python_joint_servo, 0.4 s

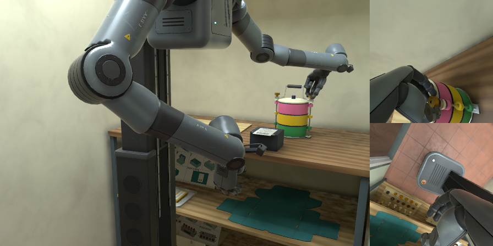R joints -14 45 -51 106 -128 42 -45, 190 -6 886, 14 92 -36, -29 -31 -91, 35, tips 17 21 124, 26 72 125, 6 73 124, -15 73 121. L joints 18 50 1 53 10 -98 82, 383 721 1048, -28 -12 -95, 38 -92 1, 21, tips 17 -28 123, 25 -66 124, 6 -65 124, -13 -40 66. Torso joints 882. Base. Camera 356 -884 1244, -35 91 -21, 93 36 -1
right.servo_j([-0.251, 0.789, -0.894, 1.855, -2.226, 0.742, -0.781])
right.gripper.move(0.035)
right.move_thumb(0.017, 0.021, 0.124)
right.move_index(0.026, 0.072, 0.125)
right.move_middle(0.006, 0.073, 0.124)
right.move_ring(-0.015, 0.073, 0.121)
left.servo_j([0.312, 0.879, 0.021, 0.917, 0.183, -1.709, 1.436])
left.gripper.move(0.021)
left.move_thumb(0.017, -0.028, 0.123)
left.move_index(0.025, -0.066, 0.124)
left.move_middle(0.006, -0.065, 0.124)
left.move_ring(-0.013, -0.040, 0.066)
torso.move(0.882)
base.move(0.000, 0.000, 0.000)

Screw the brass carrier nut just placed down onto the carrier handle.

right.servo_j([-0.251, 0.788, -0.894, 1.856, -2.227, 0.742, -0.780])
left.servo_j([0.038, 0.927, 0.047, 1.261, 0.231, -1.524, 1.200])
left.gripper.move(0.001)
left.move_thumb(0.020, -0.054, 0.114)
left.move_index(0.024, -0.054, 0.121)
left.move_middle(0.006, -0.052, 0.119)
left.move_ring(-0.013, -0.041, 0.064)
base.move(0.000, 0.000, 0.001)
